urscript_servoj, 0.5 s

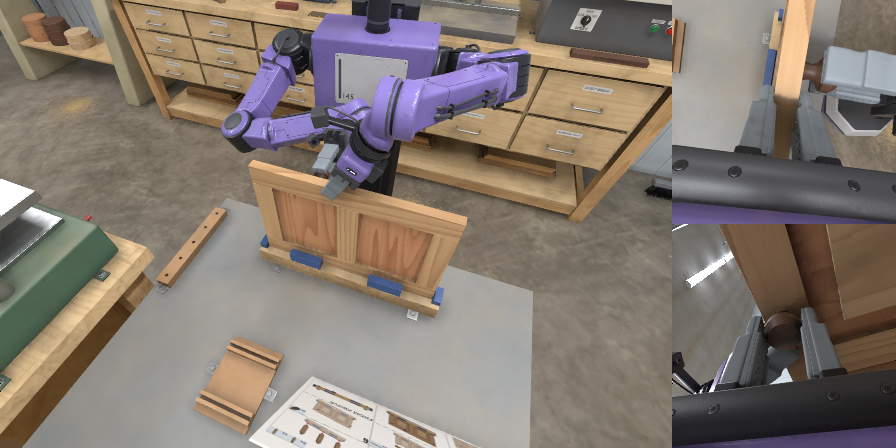R joints 66 19 108 118 -63 123 127, 554 -20 296, 99 -13 0, 2 15 -99, 32. L joints 116 14 77 53 106 103 -91, 595 12 310, -6 -47 -88, -99 13 0, 20. Torso joints 690. Base. Camera 1030 128 752, -61 -16 -78, -24 97 -1
servoj([1.1481, 0.3266, 1.8896, 2.0514, -1.0930, 2.1546, 2.2161]) # right
rq_move(168) # right
servoj([2.0228, 0.2474, 1.3368, 0.9215, 1.8542, 1.7907, -1.5823]) # left
rq_move(202) # left
set_torso([0.690])
set_base([0.000, 0.000, 0.0000])

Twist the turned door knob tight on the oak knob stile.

servoj([1.0371, 0.2863, 1.9738, 2.0529, -1.1521, 2.0978, 2.6469]) # right
rq_move(255) # right
servoj([2.0225, 0.2466, 1.3372, 0.9197, 1.8545, 1.7902, -1.5804]) # left
rq_move(254) # left
set_base([0.000, 0.000, -0.0001])
